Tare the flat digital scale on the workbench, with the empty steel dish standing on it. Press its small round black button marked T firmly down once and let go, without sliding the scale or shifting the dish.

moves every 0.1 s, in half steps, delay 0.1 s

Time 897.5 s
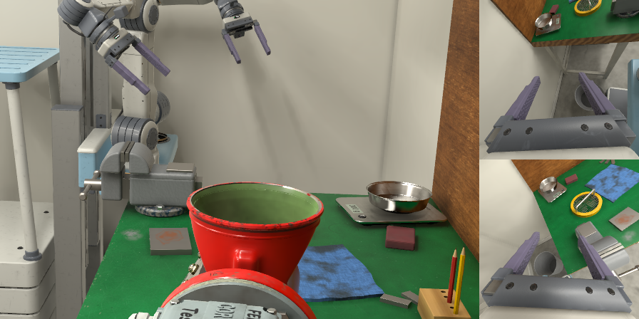C516 R457584700576563487457536417080e437552775 L515583809539566435408527472080e420553868

hold
R516502496499500503500
R541506488499498509500
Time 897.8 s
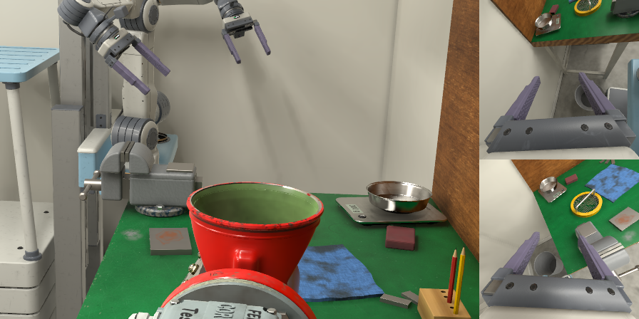C516 R457584700576563487457536417080e437552775 L515583809539566435408527472080e420553868

R574514480497498514500
R600520471497498519500
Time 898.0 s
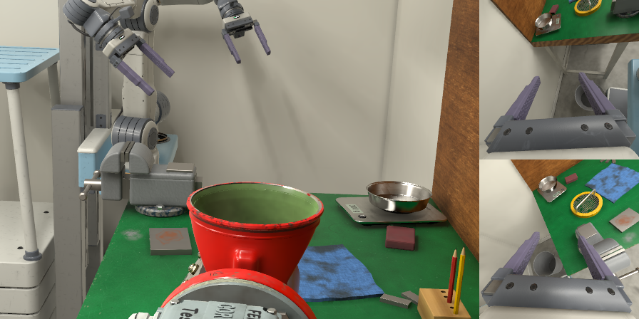C516 R461585699575565488456534417080e437552776 L515583809539566435408527472080e420553868

R618526466495496521500
R625530464496496523500
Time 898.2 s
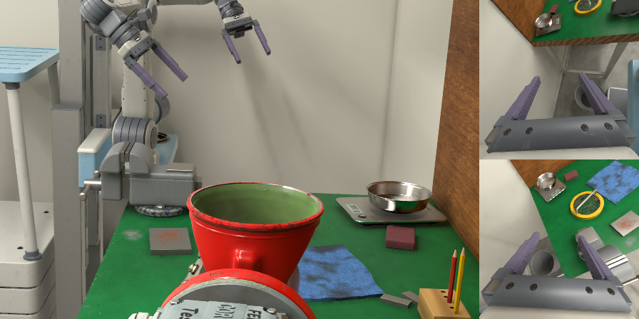C516 R470587696571570487455531416080e436552776 L515583809539566435408527472080e420553868

R625534464495496521500
R625538464495496519460
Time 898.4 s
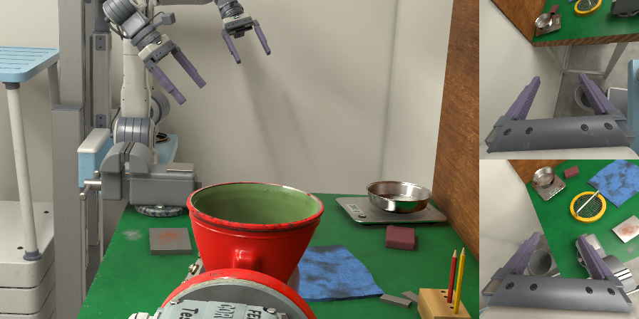C516 R481590693566574488454527415080e435552774 L515583809539566435408527472080e420553868

R625540464494498517460
R625542464493498516460
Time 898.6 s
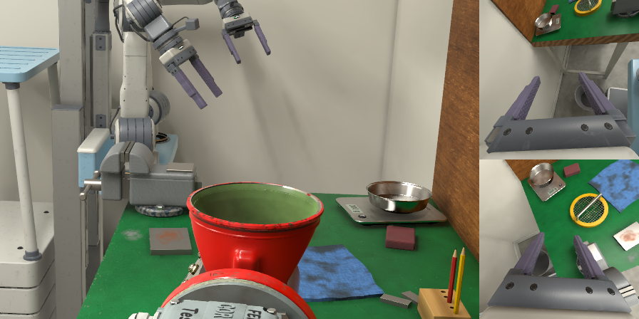C516 R491593690561578488454523414045e435552770 L515583809539566435408527472080e420553868

R625544462492498512460
R625546462491498510500
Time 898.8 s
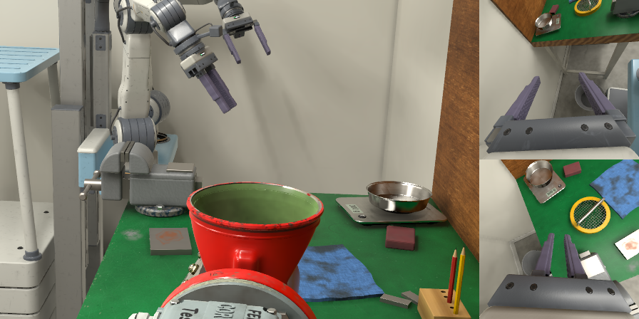C516 R502596687558581486453519414007e437552765 L515583809539566435408527472080e420553868

R625550462491498510500
R625552464491498510500
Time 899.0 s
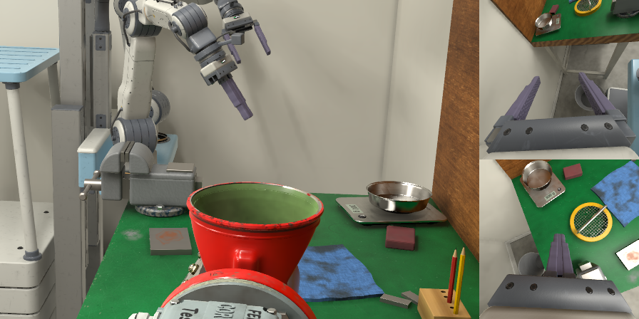C516 R513600683555582485454515413000e441553759 L515583809539566435408527472080e420553868

R623554462492498507500
R621556463492498507500
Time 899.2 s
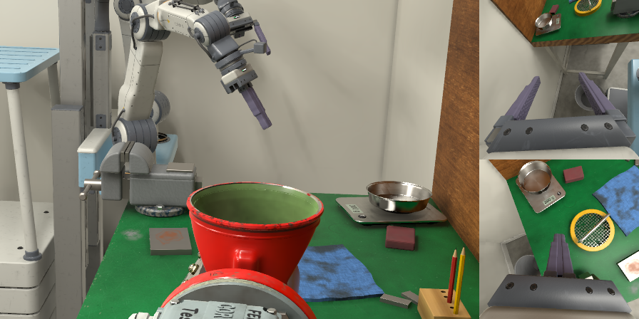C516 R524605680552584483454511412000e447555753 L515583809539566435408527472080e420553868

R619558464492496507500
R620560466492496507500
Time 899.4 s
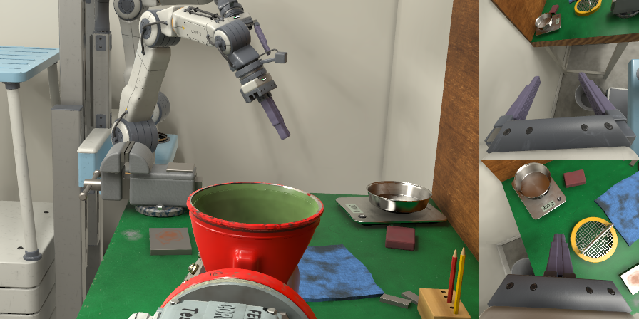C516 R534610677550584482454509412000e454558747 L515583809539566435408527472080e420553868

R617564465491496506500
R613568466491494506500
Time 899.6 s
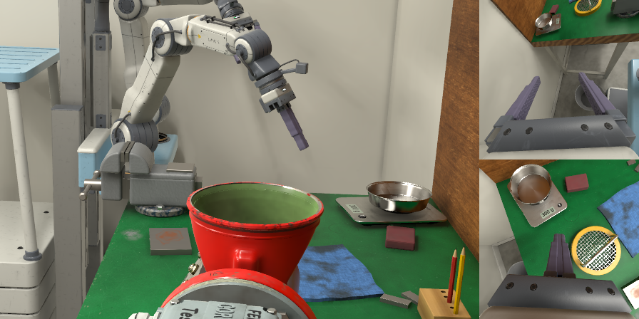C516 R544615674549585481455505411000e462562742 L515583809539566435408527472080e420553868

R604566470491494506500
R593562474494492502500
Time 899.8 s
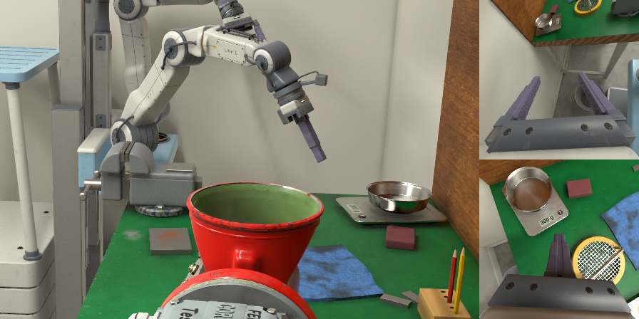C516 R554621671547586480457502410000e470568737 L515583809539566435408527472080e420553868

R574550480495494498500
R552540486497494497500
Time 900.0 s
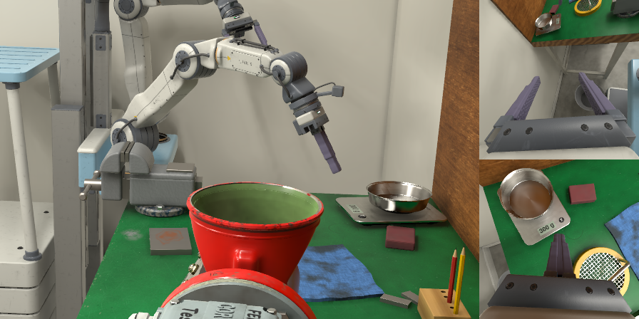C516 R562626669547586479459501409000e477575733 L515583809539566435408527472080e420553868

R533524491
R516512496499498498500
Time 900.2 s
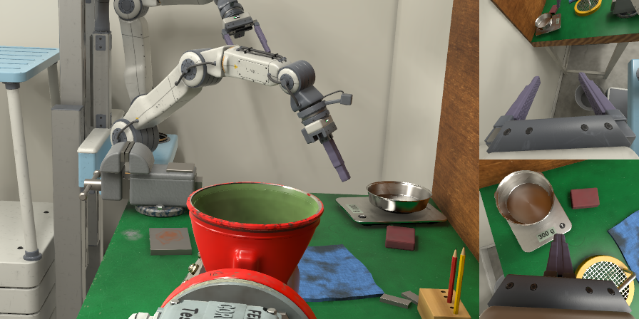C516 R566630668548585479460500408000e481579730 L515583809539566435408527472080e420553868

hold
R500498500499500498500
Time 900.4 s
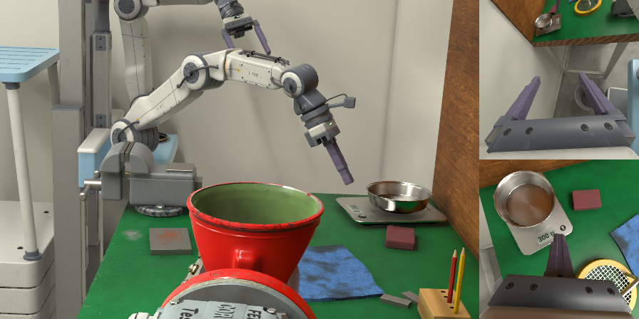C516 R568631668548585479461500408000e482581729 L515583809539566435408527472080e420553868

hold
hold
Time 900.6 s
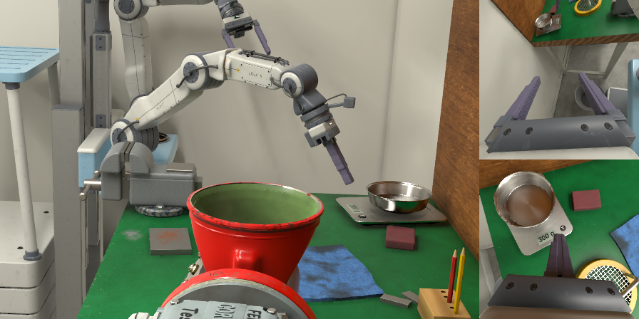C516 R568631668549585479461500408000e482581729 L515583809539566435408527472080e420553868

R501502497
R516518487
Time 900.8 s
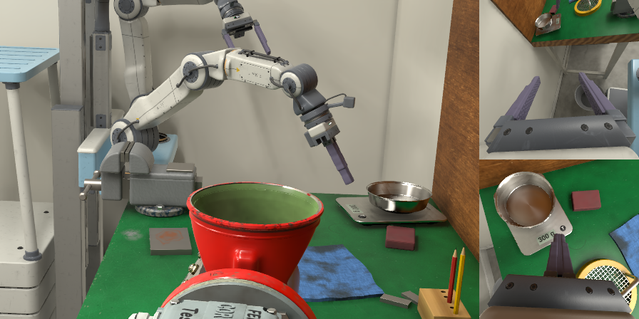C516 R568631668549585479461500408000e482581730 L515583809539566435408527472080e420553868

R531536475501500502500
R541554467
